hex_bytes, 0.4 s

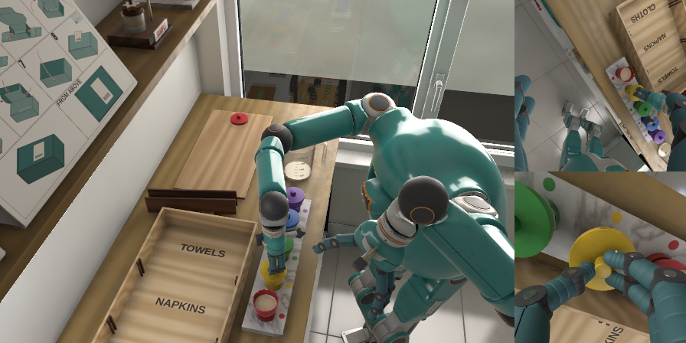R 11 1068 793, -2 100 2, 24 2 -97, 7, tips 0 -12 145, 12 11 146, -12 12 146. L 142 732 509, -37 93 7, -63 -31 71, 126, tips 0 75 145, 12 -74 147, -12 -74 147. Base. Camera 1170, -2 67 74, 100 3 0

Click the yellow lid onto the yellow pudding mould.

801804812800800800FFF800800800800803813800800800800800800800800800000800800800800800800800800800800800800
